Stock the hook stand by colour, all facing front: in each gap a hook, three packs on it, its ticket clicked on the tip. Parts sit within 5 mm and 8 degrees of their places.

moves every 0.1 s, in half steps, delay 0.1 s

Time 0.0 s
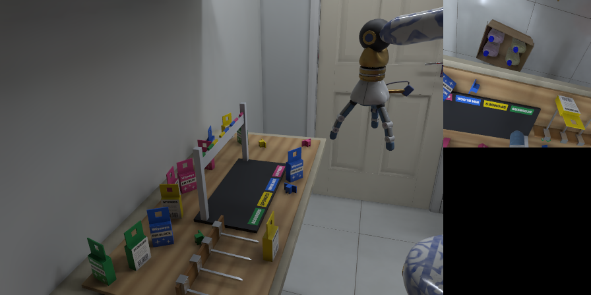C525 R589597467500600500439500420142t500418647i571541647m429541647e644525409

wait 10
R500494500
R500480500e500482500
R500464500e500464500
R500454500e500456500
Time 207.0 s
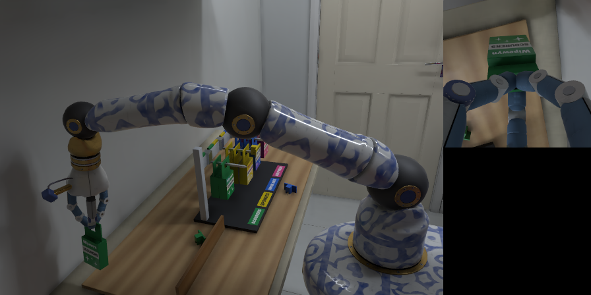C525 R417618420483599501457491590001t500492646i507502646m491505647e507555408

R570492530502470500500
R592492537504460499500
R607492540503454497500
R616492544503452497500
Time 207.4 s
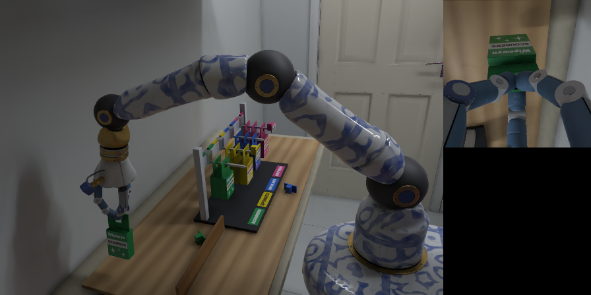C525 R433617426484599500436489576001t500492646i507502646m491505647e519540411

R619492547505450497500
R617492548505450497500
R617492548503448497500
R617492548503448497500
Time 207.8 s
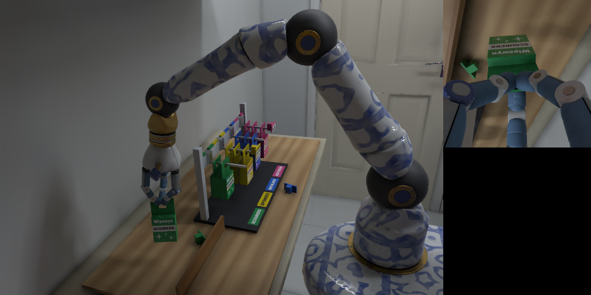C525 R459616436485599498412487547001t500492646i507502646m491505647e538524415

R617492550503448497500
R616492550503448495500i490497495
R614494553503448497500
R613494557503446497500
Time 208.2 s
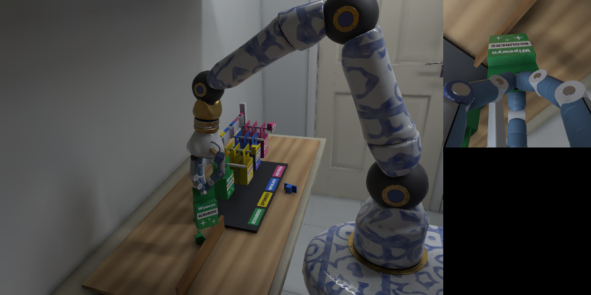C525 R484614446487599495401487509001t500492646i507503646m491505647e556517417

R610494562503444497500
R601496568502444500500
R582498576502444502500
R565500580502444500500
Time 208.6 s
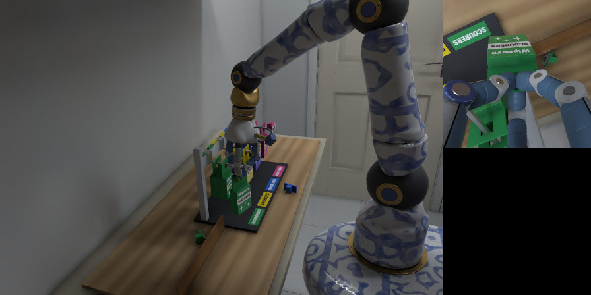C525 R507613460488599492406486468001t500492646i507503646m491505647e567514416

R543502566504456499500
R524502546502470500500
R511500524502484500500
hold
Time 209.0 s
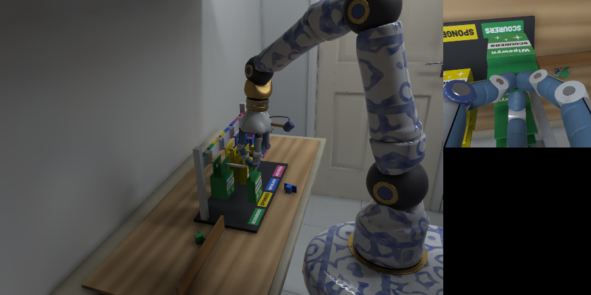C525 R515614472490599490420486442001t500492646i507503646m491505647e567514421

hold
hold
hold
R485500505501502504500
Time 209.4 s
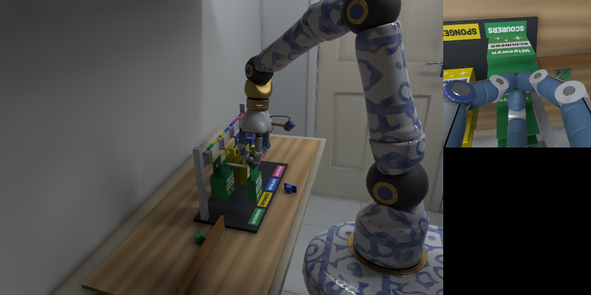C525 R516614472491599491420487441001t500492646i507503646m491505647e567515422

R469500509502500508500
R456500514
R452500517
R459502517
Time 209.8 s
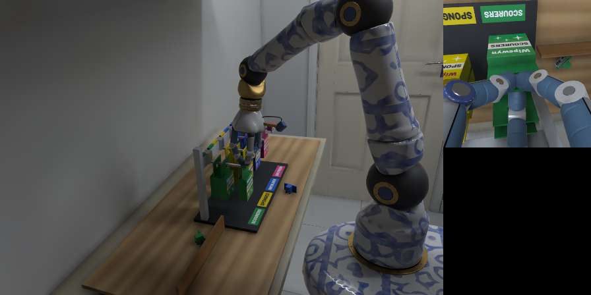C525 R508614475487599491421485441001t500492646i507503646m491505647e564516424

R470504513t500505497i492498496m510493494
R485502505t500502499i497499499m503498498
Rt500499500i501500500m499500500
R500500500t500499500i501501500m499501500
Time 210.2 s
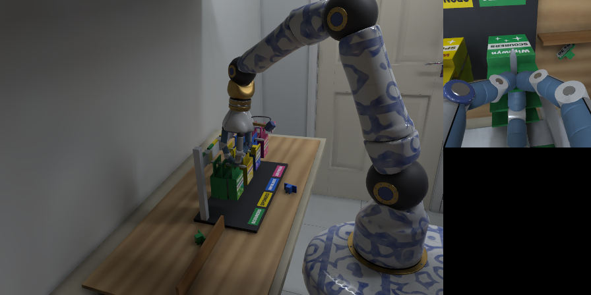C525 R503614477487599491421485441002t500491646i507503646m490505648e559518427

Rt500498500i502501500m499501500
Rt500498500i502502500m498501500
Rt500495500i505503500m496502500
Ri504503500m496502499
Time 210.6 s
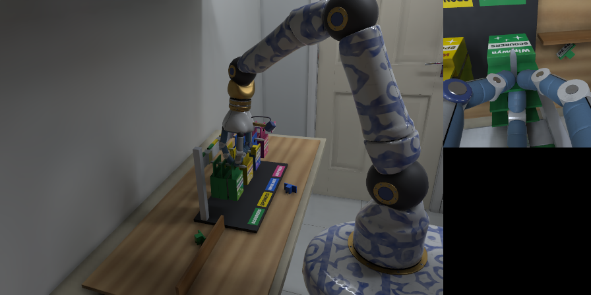C525 R503614477487599492421485441007t500489646i509504646m489506648e559518427

Ri503503500m498501499
hold
Rm501500500
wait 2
R500482500
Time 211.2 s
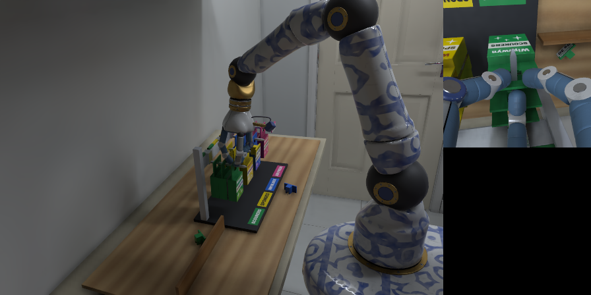C525 R503614477487599492421485441014t500485646i513507646m487508647e559518427

R502462500500502500500t500497501i503502501m497501500
R508446500500506500500t500491501i508505501m492504500
R515442503500510498500t500486500i512507500m488507500
R530460506497522497500i510506500m490506500
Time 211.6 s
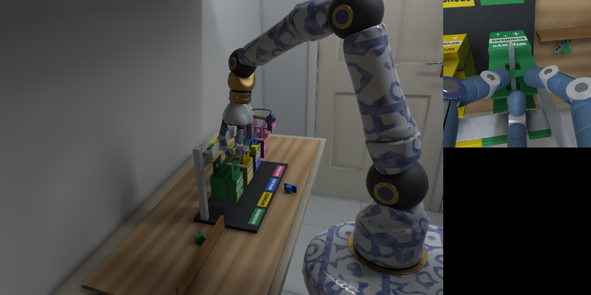C525 R504607477487599492420485443020t500482647i515509647m485509647e562516425

R547482508497536495500i507504500m493504500
R566498512498550492500
R579508515498560490500t500499500
R580522521498568490500
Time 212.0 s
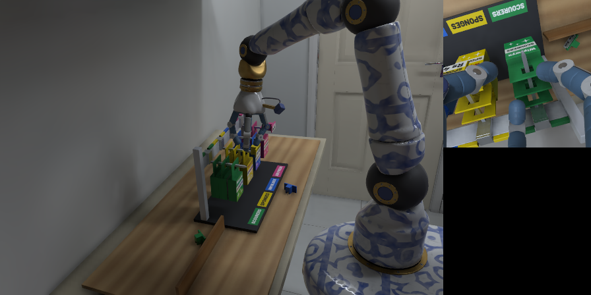C525 R513602479489599494407487465043t500471646i525515647m475515647e567514421

R575534526498570490500
R569550532498570490500
R562562540500572490500
R555572547500572492500
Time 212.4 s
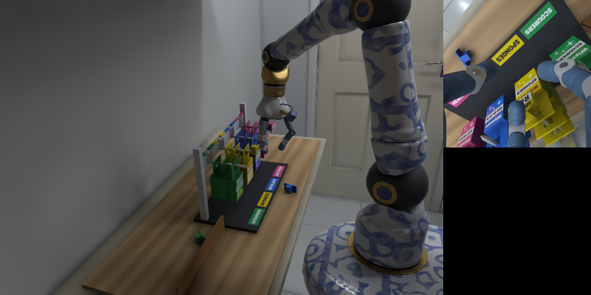C525 R530610484493600496402493517044t500470646i526515647m474515647e570514421

R550582550500572492500
R544588558501570494500e450528560
R536588562503568493500e445538565
R526582560503562495500
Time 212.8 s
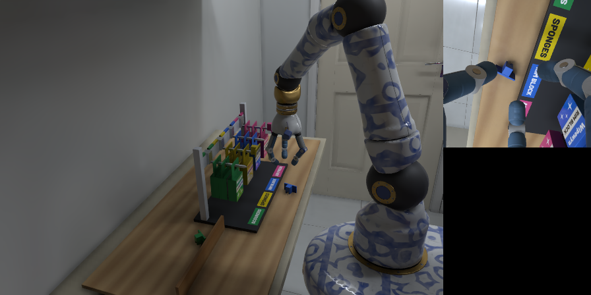C525 R541627495497600498424499565044t500470646i526515647m474515647e562518432

R518572555502554498500
R514552544502540498500
R506534529502526500500
R501516514502512500500
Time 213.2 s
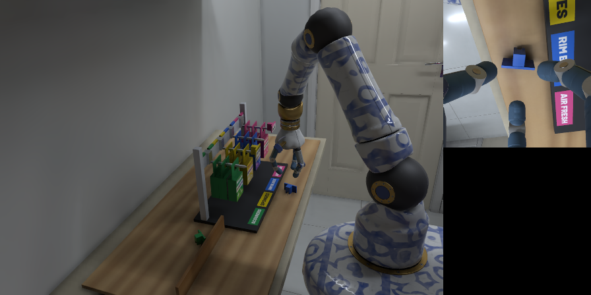C525 R546642507500600499456501590044t500470646i526515647m474515647e553527445

hold
hold
hold
R502514498
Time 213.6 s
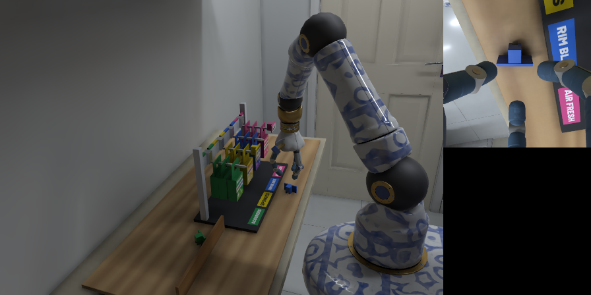C525 R547644509500600500461500592044t500470646i526515647m474515647e552529447

R501530496
R501544496
R501550496502500502500t500502500i497498500m503498500
R502544498t500505500i495497500m505497500
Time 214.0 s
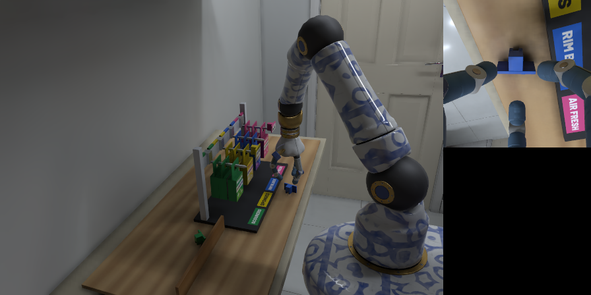C525 R547650508500600500461500592044t500470646i526515647m474515647e551531450

R500530498
R500516500t500505500i495497500m505497500
Rt500505500i495497500m505497500
Rt500505500i495497500m505497500
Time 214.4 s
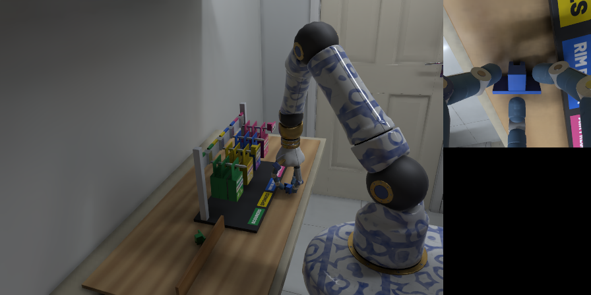C525 R547657508500600501461499592033t500475646i521512647m479512647e550534453

Rt500505500i495497500m505497500
Rt500505500i495497499m505497499
Rt500505500i495497499m505497499
Rt500505500i495497500m505497500
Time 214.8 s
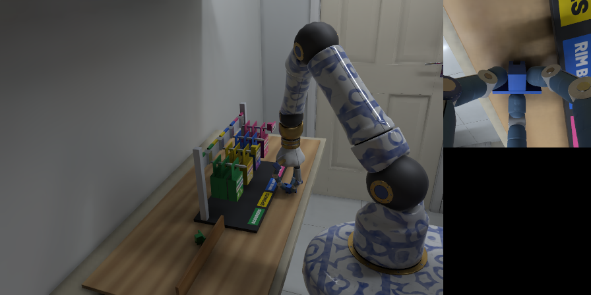C525 R547658508500600501461499592020t500482646i515509647m485509647e550534453

R500496500t500499500i500499500
R500484500m504498500
R500466500t500502499i497498498m501499499
R500448500t500517493i480489489m516491490
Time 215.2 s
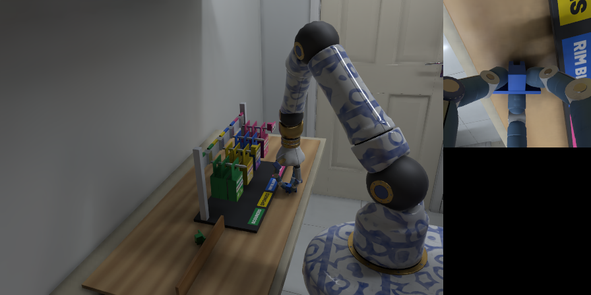C525 R547656508500600501461499592016t500482647i515509647m489506647e551533453

R500438500t500529484i467481475m529484476
R500446500t500528483i467480473m530483474
R500462500t500529480i465477468m533481470
R498480500t500528481i466477469m531482472
